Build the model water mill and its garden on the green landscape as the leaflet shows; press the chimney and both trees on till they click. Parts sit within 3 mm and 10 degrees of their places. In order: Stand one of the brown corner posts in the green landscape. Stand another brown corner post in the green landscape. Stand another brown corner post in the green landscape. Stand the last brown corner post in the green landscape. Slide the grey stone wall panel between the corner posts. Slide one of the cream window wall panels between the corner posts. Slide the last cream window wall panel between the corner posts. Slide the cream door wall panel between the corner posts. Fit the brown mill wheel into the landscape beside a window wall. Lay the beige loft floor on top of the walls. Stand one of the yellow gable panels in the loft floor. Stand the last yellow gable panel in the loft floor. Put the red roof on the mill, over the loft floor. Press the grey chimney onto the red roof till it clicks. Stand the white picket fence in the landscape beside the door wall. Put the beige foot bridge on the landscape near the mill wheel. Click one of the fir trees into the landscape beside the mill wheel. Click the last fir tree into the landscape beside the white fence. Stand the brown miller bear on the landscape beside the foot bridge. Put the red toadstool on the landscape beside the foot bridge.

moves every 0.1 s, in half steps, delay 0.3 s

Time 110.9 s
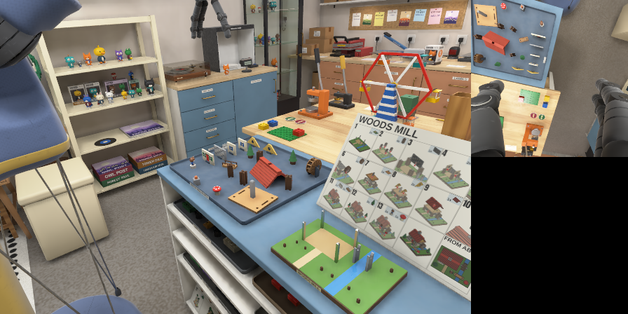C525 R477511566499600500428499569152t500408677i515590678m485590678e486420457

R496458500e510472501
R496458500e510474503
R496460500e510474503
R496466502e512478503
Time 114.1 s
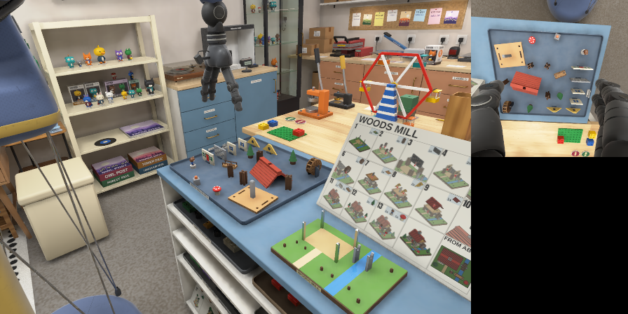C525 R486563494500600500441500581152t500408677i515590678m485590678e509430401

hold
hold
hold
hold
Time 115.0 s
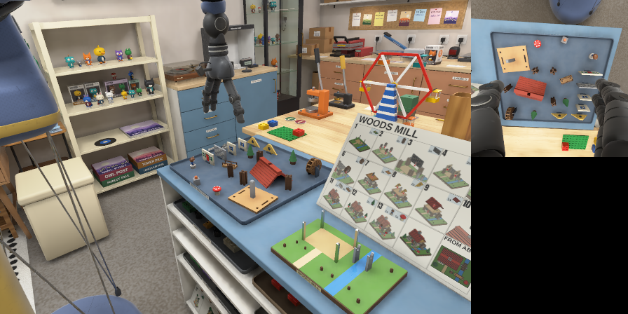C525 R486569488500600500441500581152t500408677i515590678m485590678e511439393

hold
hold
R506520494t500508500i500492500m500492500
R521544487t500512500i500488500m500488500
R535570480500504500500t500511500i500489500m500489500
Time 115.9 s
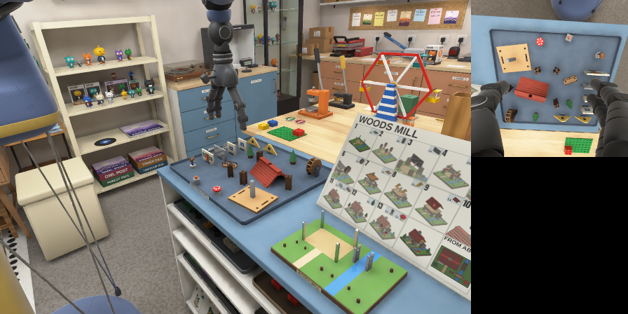C525 R490575487500600500441500581140t500418677i515580679m485580679e512444392

R521588487502504498500t500507500i500489500m500489500
R506570494t500507500i500489500m500489500
R498550498t500508500i500488500m500488500e504556496
R496524502t500508500i500488500m500488500e503546490
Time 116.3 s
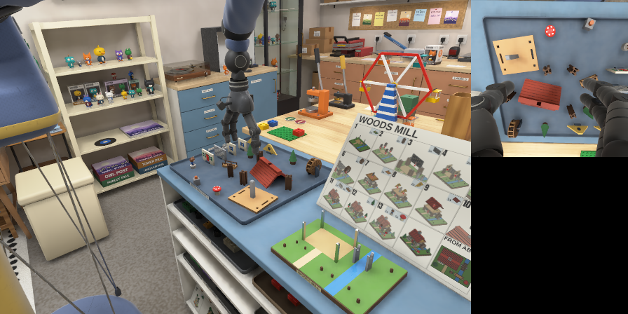C525 R501597481500600499445501583116t500427677i515566678m485566678e514455390

R496508500t500509500i500488500m500488500e502524496
Rt500509500i500488500m500488500e500510500
Rt500510500i500488500m500488500
Rt500509500i500488500m500488500
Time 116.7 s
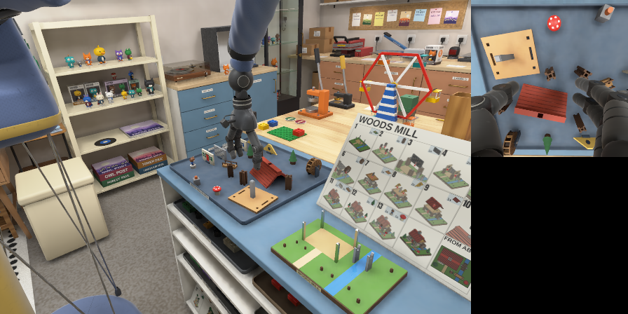C525 R502609480500600499446500584096t500435677i515554678m485554678e515464390

Rt500511500i500488500m500488500
Rt500511500i500494500m500494500
R496500500t500512500i500494500m500494500
Rt500512500i500496500m500496500
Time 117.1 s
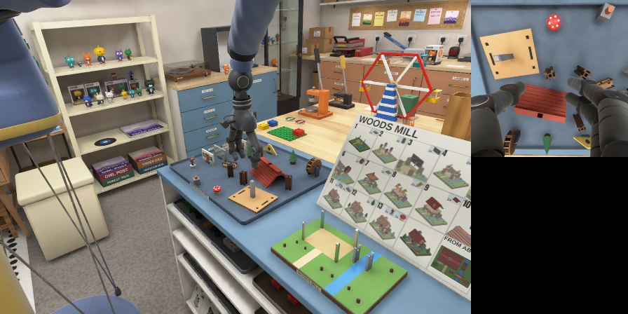C525 R502609480500600500446500584071t500446677i515540678m485540678e515464390

Rt500512500
Rt500505499i500495499m500495499
Rt500502500i500499500m500499500
R496502500t500503500
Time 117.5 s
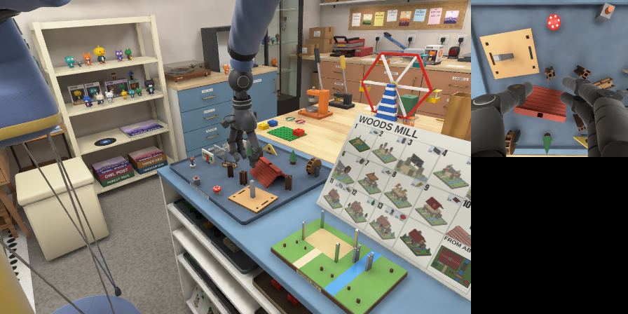C525 R502609480500600500446500584048t500460677i515530678m485530678e515464390

R494514498t500503500e500532494
R490530495i500501500m500501500e503554490
R490544493
R492546495500502500500e503560492
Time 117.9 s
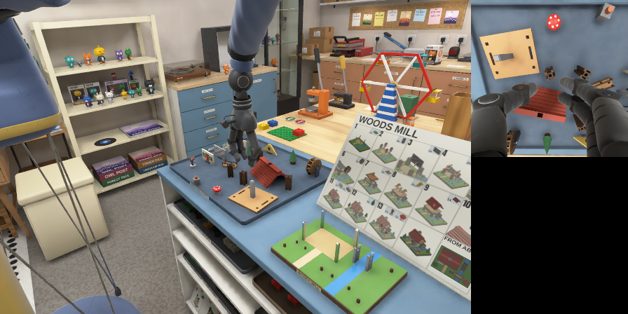C525 R502609480500600500446500584036t500468677i515527678m485527678e515464390

R492542497
R496528500500500500500
R498510502
hold
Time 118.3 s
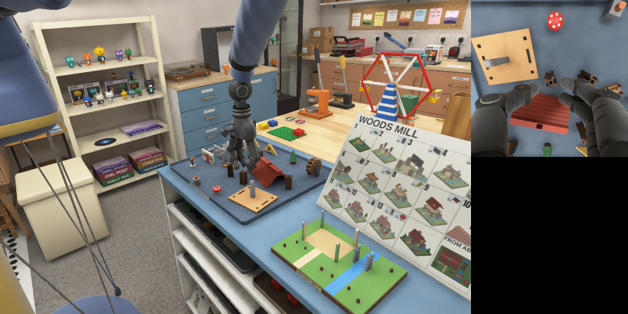C525 R501617479500600500446500584035t500470677i515528678m485528678e515473389

hold
hold
R496500500t500501500i500499500m500499500
Rt500510500i500491500m500491500
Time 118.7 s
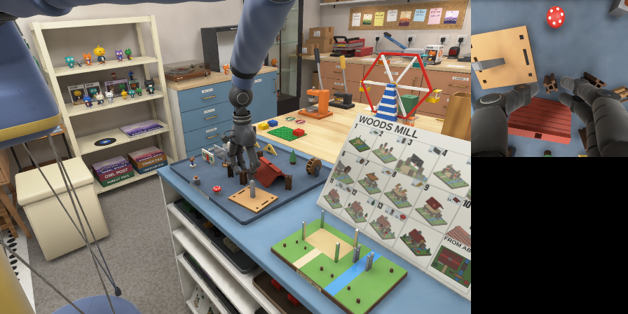C525 R501621479500600500446500584035t500470677i515528678m485528678e515477389

Rt500512500i500488500m500488500
Rt500512500i500488500m500488500
Rt500503499i500497499m500497499
Rt500505498i500496498m500496498
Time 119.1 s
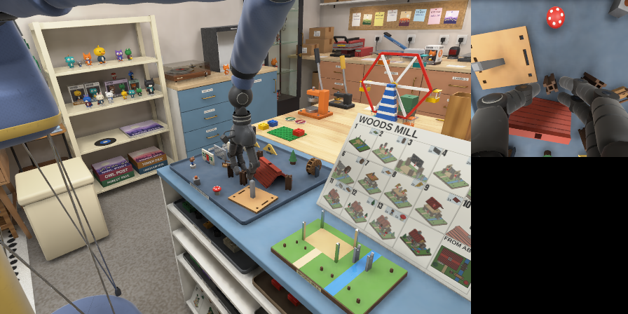C525 R501621479500600500446500584031t500472677i515526678m485526678e515477389

Rt500507497i500494497m500496498
hold
hold
Ri500493498m500498500
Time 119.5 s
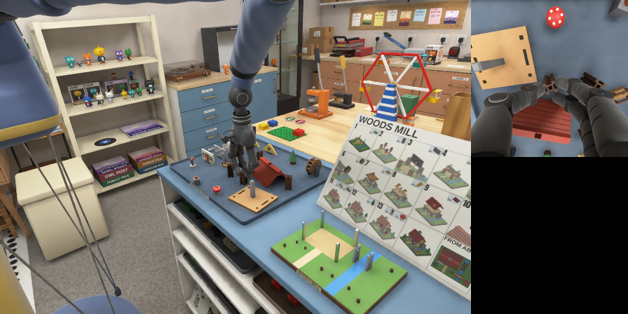C525 R501621479500600500446500584012t500482676i515518678m485516677e515477389

hold
Ri500492498
R496484500
R496460500
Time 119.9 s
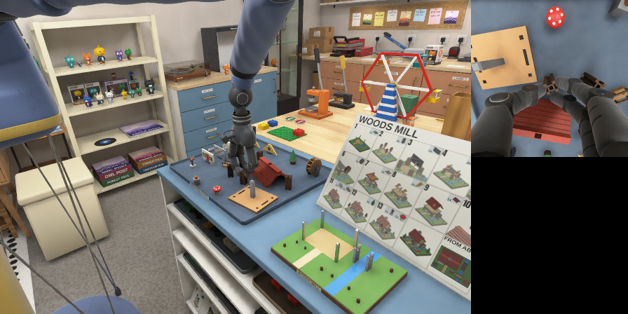C525 R501621479500600500446500584009t500483676i515518678m485512676e515477389

R503432492500502500500
R511412479500506500500
R527414458500508500500
R544430435500510502500e478480414
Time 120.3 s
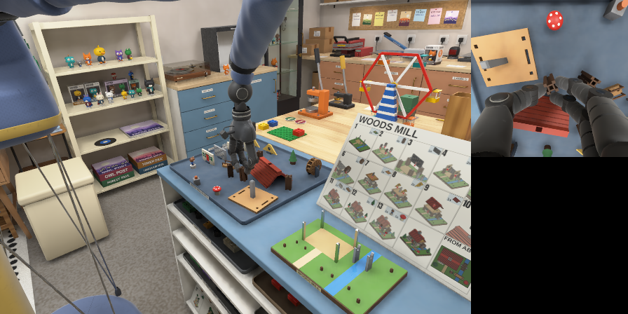C525 R501617479500600500446500584009t500483676i515518678m485511676e515475388

R556456417498512502500e474492408
R562474412498512502500e472500410
R562490410500512502500e469512418
R564494412500512500500
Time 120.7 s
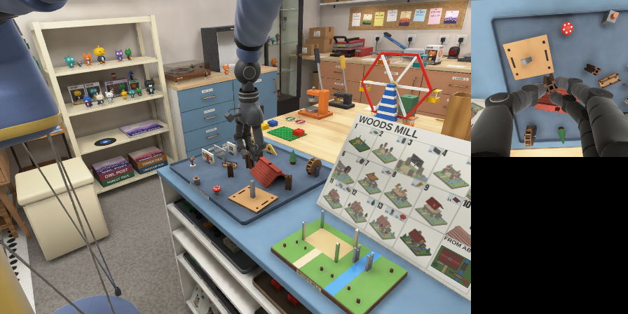C525 R507601471500600501451499587009t500483676i515518678m485511676e511469372

R562498410500512500500
R564498410500514500500
R562500408500514500500
R562500408500514500500
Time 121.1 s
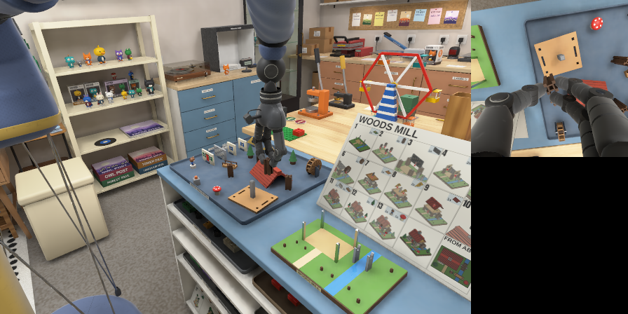C525 R521598452498600501458498591009t500483676i515518678m485511676e504470352

R564498408500514500500e474510462
R564498410500512500500e480504469
R562498410500512500500
R562498410500512498500
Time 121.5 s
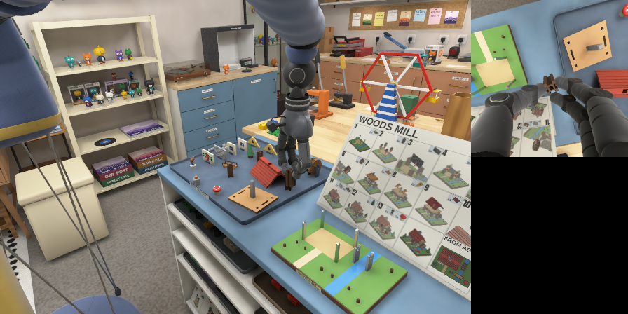C525 R537598430498600503469497595009t500483676i515518678m485511676e496474337

R562498410498512498500
R562500410498510500500i500491497m500499500
R560502414500510500500
R555504419500508498500
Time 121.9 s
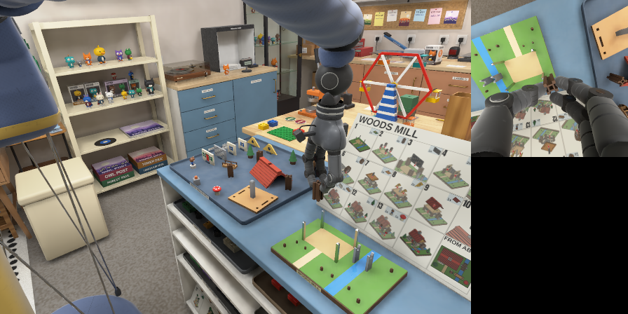C525 R549598413497600503476496597009t500483676i515518678m485511676e489475327

R540510441500506498500
R520520469
R505520490
R498510500
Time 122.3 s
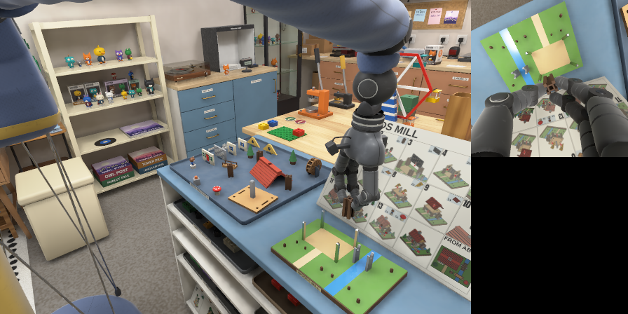C525 R564599393497600504483496598008t500483676i515518678m485511676e485477322

hold
hold
R496498500
hold
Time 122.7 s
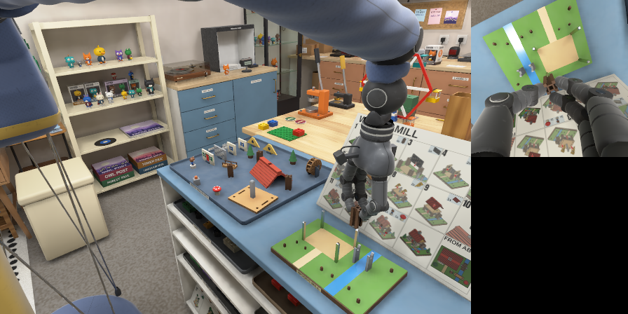C525 R566602390497600504484496599008t500483676i515518678m485511676e486477322

R496500500
R498502498502498502500
R502502494504496502500
R502504494
R498506496
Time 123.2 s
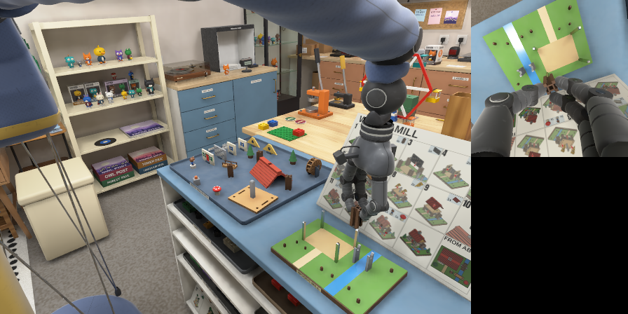C525 R566602390498600504484496599008t500483676i515518678m485511676e486477322

R494508500
R494508500
R496510500
R496510500
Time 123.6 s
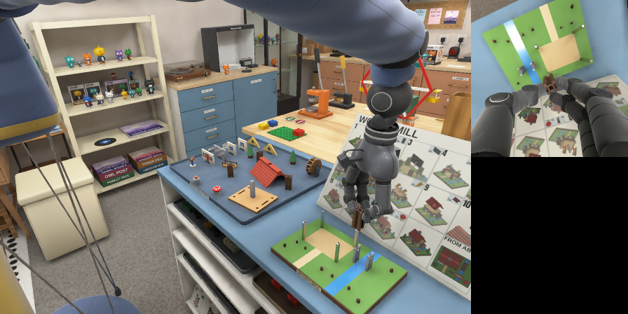C525 R567603389497600505482494598008t500483676i515518678m485511676e486477322

R496510502
R496510502
R496510502
R496510500
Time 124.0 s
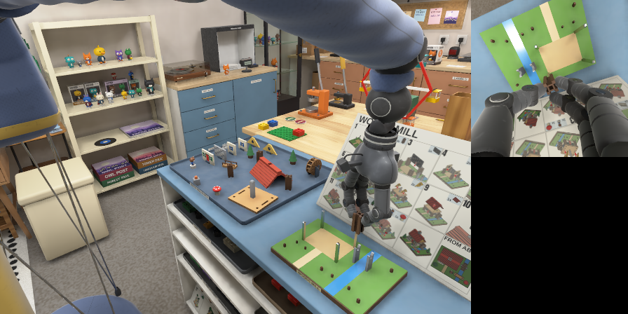C525 R567606389497600505482494598008t500483676i515518678m485511676e486477323

R496510500
R494510500
R494508500
R496508500
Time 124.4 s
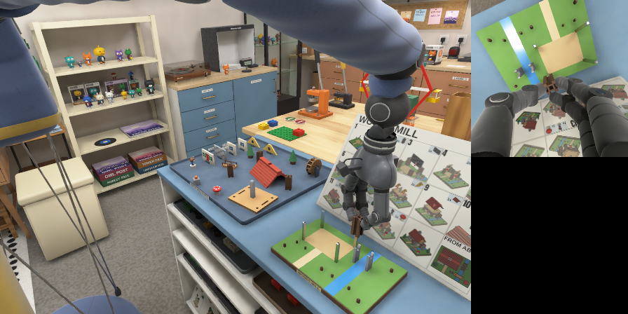C525 R567608389497600505482494598008t500483676i515518678m485511676e487478324

R496510500
R496510502
R496510500t500505499i500490497
R496510500
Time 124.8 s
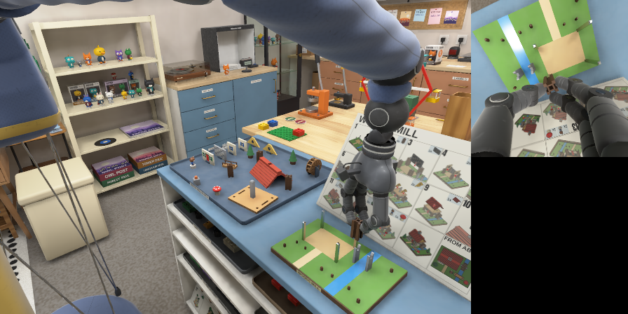C525 R567610389497600505482494598008t500483676i515518678m485511676e487478324

R496510500
R496510500
R496510500
R494510500
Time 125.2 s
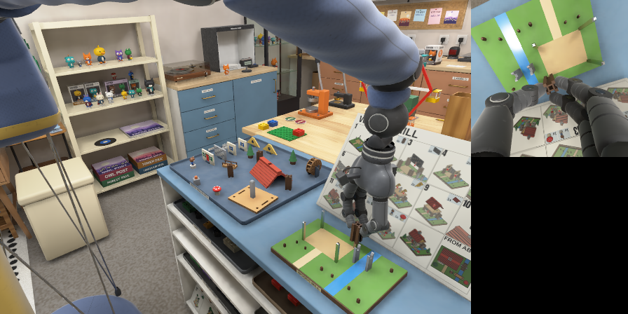C525 R567613389497600505482494598008t500483676i515517678m485511676e488478325

R494510500
R496510500
R496510500
R496510502e530496538
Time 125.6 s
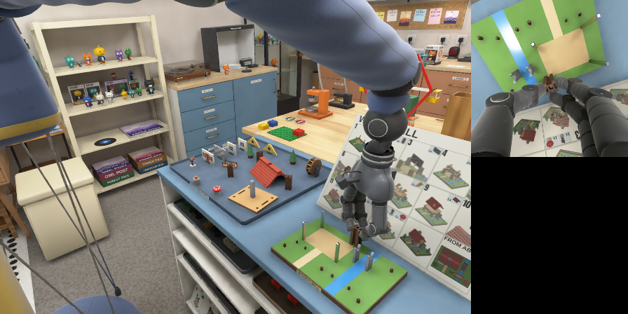C525 R567615389497600505482494598008t500483676i515517679m485511676e489478326

R496508500
R496502500
hold
R496496500
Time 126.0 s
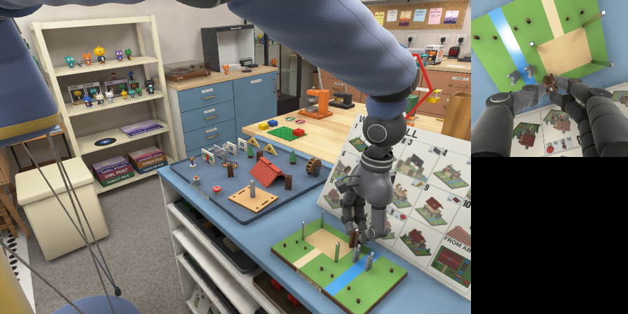C525 R567618389496600505482494598008t500483676i515517679m485511676e489478327

hold
hold
hold
hold
hold
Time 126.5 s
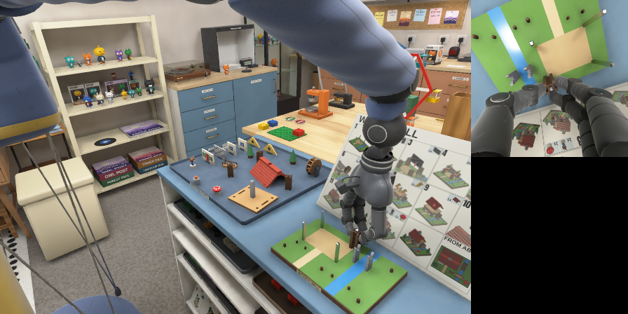C525 R567619389497600505482494598008t500483677i515517678m485511676e490478327

Rt500503499i500494498
Rt500501500i500498500
Rt500499500i500501500m500501500
Rt500498500i500502500m500503500
Rt500496499i500503499m500504500
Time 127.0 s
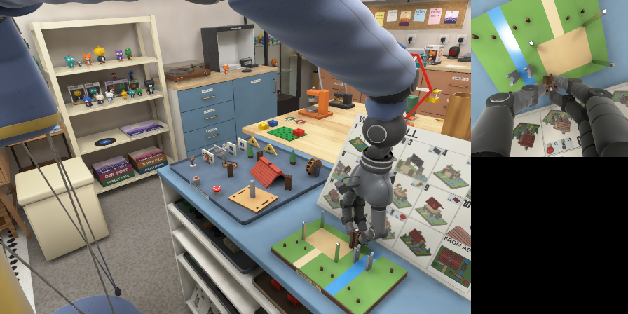C525 R567618389497600505482494598008t500483677i515517679m485511676e490478327

Rt500494499i500505499m500507500
Rt500493500i500506499m500510501
Ri500504500
Rt500498500i500501500m500506501
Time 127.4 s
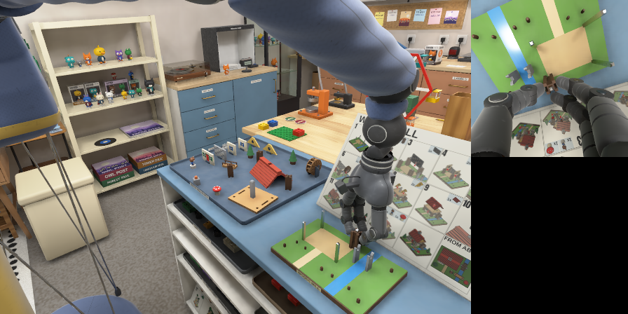C525 R567618389497600505482494598014t500480676i515520678m485513676e490478327

Rm500503501
R494492500m500502501
R494470500
R489448507
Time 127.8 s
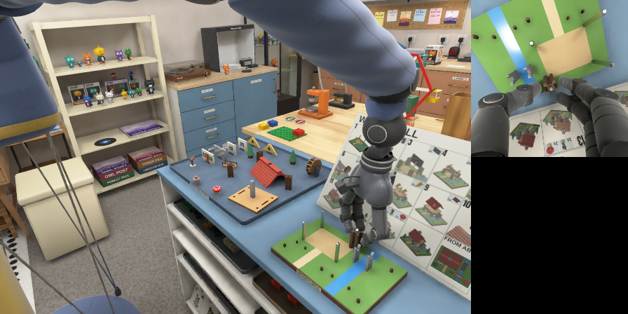C525 R567618389497600505482494598026t500474676i515524678m485522677e490478327

R474440532500502500500
R454448559500506500500
R439468578498508502500
R432486588498510502500
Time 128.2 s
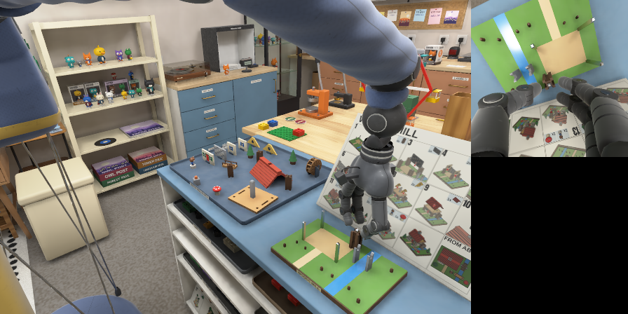C525 R566611390497600506482494598027t500475676i515524678m485524678e488477325

R430496592498510500500
R430498590498512500500e535492546
R428498591500512500500e539492553
R430496592500512500500e540492557
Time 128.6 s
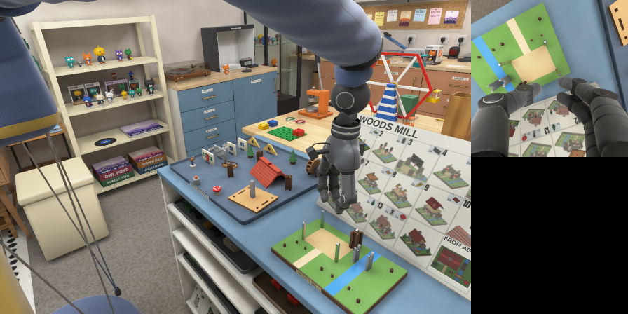C525 R556606405498600505487495599027t500475676i515524678m485524678e488477325

R428498591500512502500e542492563
R430498590500512502500
R430500590498514500500
R430500590498514500500
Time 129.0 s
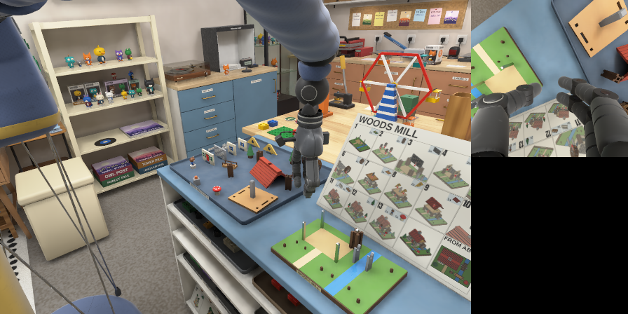C525 R542605424499600504496496600027t500475676i515524678m485524678e493475332

R428498591498512500500
R430496592500512500500
R428498591500512500500
R430498592500512500500
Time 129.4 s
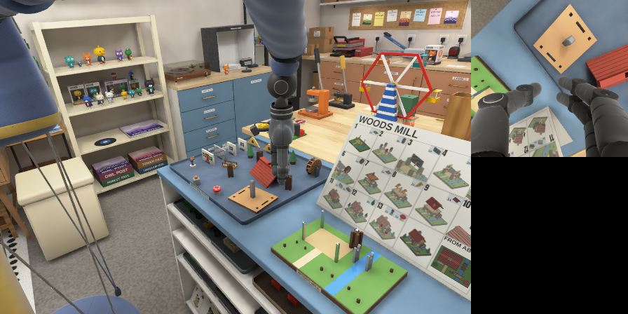C525 R526606445499600502507498600027t500475676i515524678m485524678e501474345

R430500590498512500500
R430498592498512500500
R428500591500512502500
R430500588500510500500
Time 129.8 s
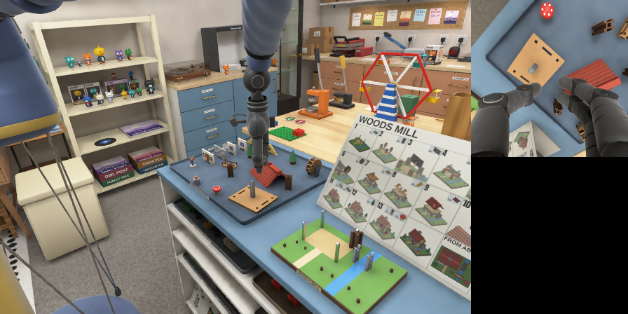C525 R512605464500600501516499599027t500475676i515524678m485524678e508474362

R436502582500508500500
R443506570500506500500e516482597
R461512550500504500500
R478512531500502500500
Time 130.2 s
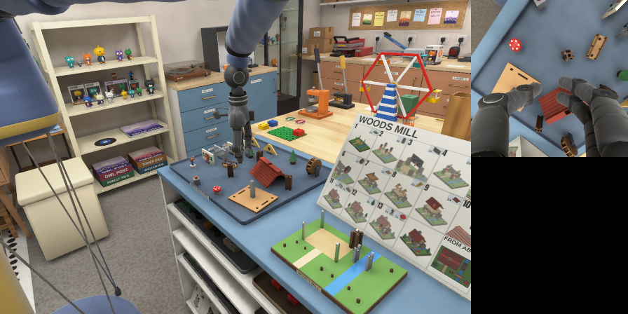C525 R498606483500600500524500597027t500475676i515524678m485524678e514476383

R487510509
hold
hold
R496500500
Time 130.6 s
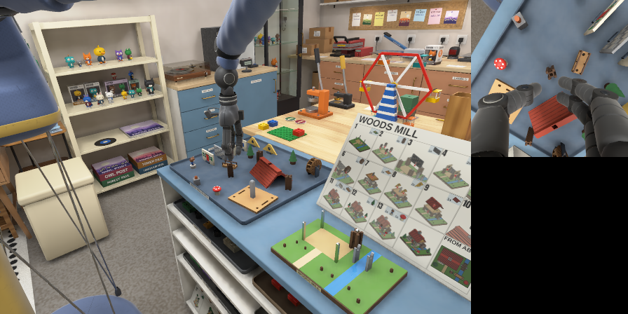C525 R491608493500600500527500596027t500475676i515524678m485524678e516474400

hold
Rt500498500i500502500m500502500
R494508502t500496500i500504500m500504500
R490524501m500504500
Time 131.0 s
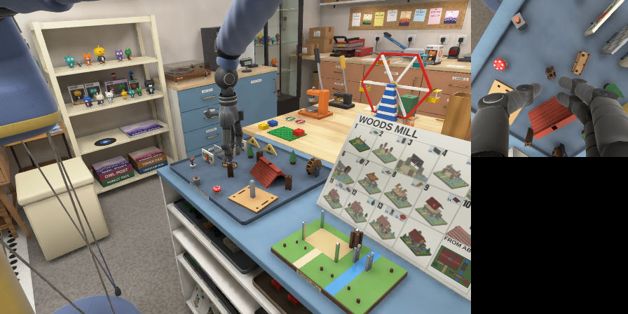C525 R491608492500600500527500596027t500475676i515524678m485524678e516474400

R488540501500502500500
R490550503
R492546503e499530510
R494536500e500520506
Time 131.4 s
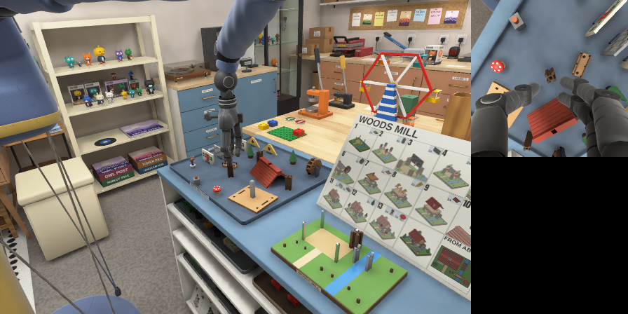C525 R490612493500600500527500596033t500471676i515527678m485527678e516476401

R496518500e500512498
Re498514494
hold
hold
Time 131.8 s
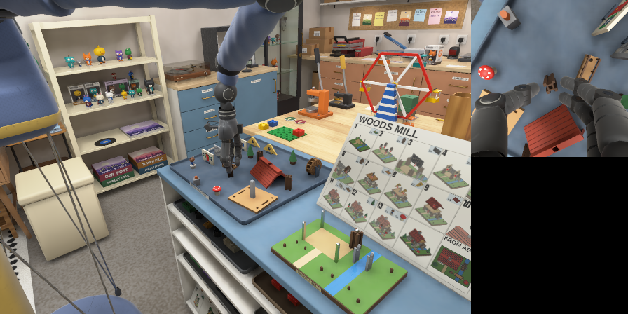C525 R489621493500600500527500596034t500471676i515528678m485528678e516480404

hold
R496500502
hold
hold
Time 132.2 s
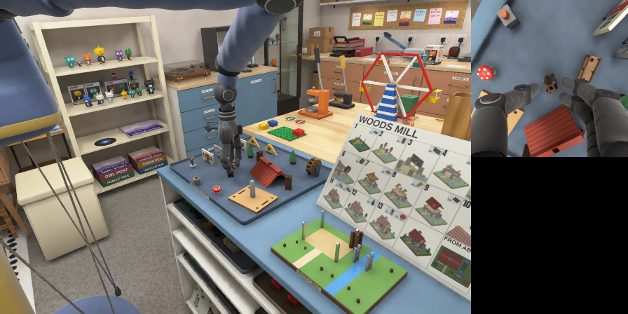C525 R489621493500600500527500596034t500471676i515528678m485528678e516481404

hold
Rt500505500i500494500m500494500
R496500502t500511500i500488500m500488500
Rt500511500i500488500m500488500
Rt500504500i500497500m500497500
Rt500503499i500497499m500497499
Rt500505498i500496498m500496498
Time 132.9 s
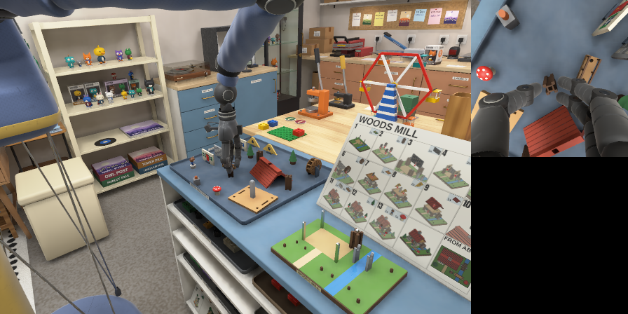C525 R489621493500600500527500596021t500478676i515521678m485521678e516481404

Rt500507498i500493498m500493498
Rt500505499i500494499m500496499
Rt500504499
Rt500504499i500493498m500499500
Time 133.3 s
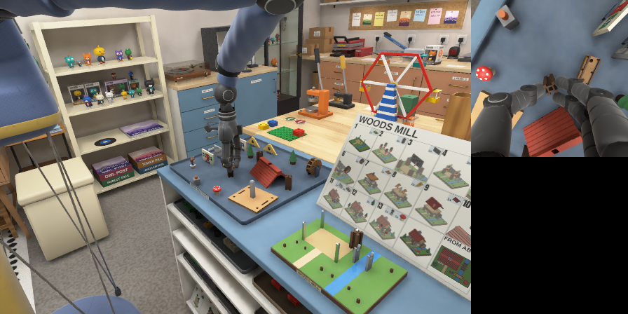C525 R489621493500600500527500596013t500481676i515518678m485516678e516481404

Rt500505498i500492497m500498499
hold
hold
R496498498t500506498m500499500
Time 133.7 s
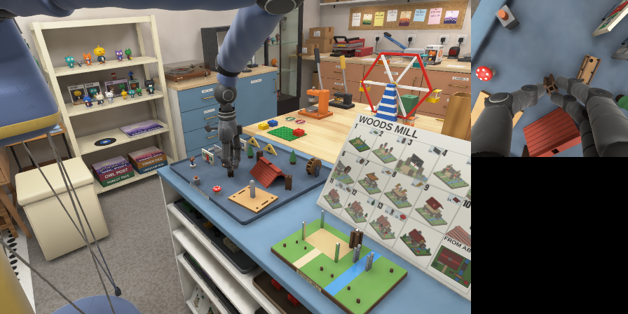C525 R489621493500600500527500596010t500483676i515518678m485512676e516481404

hold
hold
hold
R496476500
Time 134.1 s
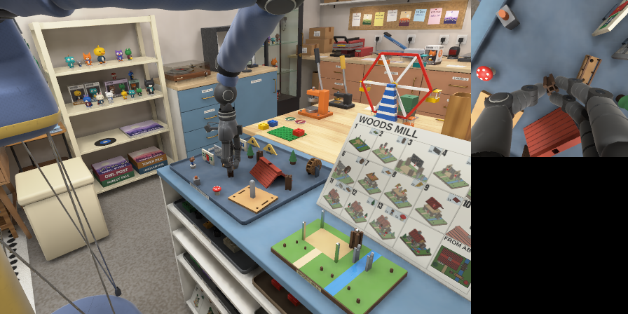C525 R489621493500600500527500596009t500483676i515518678m485511676e516481404

R498450498
R505424490500496500500
R514412475500492500500
R531420454500490500500
R546438435500490500500e486468409
